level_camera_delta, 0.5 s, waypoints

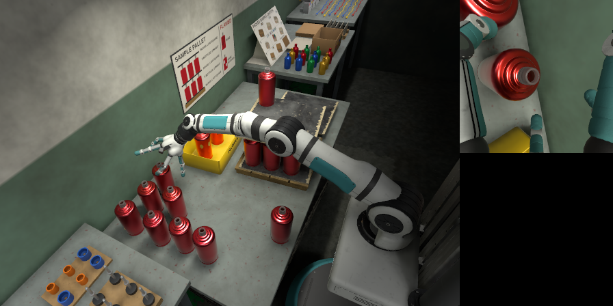R -370 837 866, -71 70 -6, -8 0 100, 133, tips 0 -74 147, 110 -36 132, 44 61 147, -44 61 147, -113 -36 129. Base. Camera 1040, -5 69 73, 100 8 0

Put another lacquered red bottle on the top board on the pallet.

R500576500500500499467t500512500i503499497m489484500r512483500l500500501 B499499500
